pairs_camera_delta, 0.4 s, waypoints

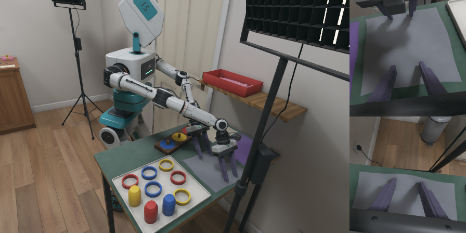R 274 291 980, 21 97 7, -82 22 -54, 55. L 167 205 1105, 27 96 -3, -82 22 -54, 55. Base. Camera 723, 8 -87 -48

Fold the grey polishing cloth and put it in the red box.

R: position x=+1 y=+5 z=+0 rotation rx=-0.1 ry=+0.0 rz=+0.0 | L: position x=+0 y=+1 z=+0 grip=+10 | base forward=+0 left=+0 turn_left=+0.0
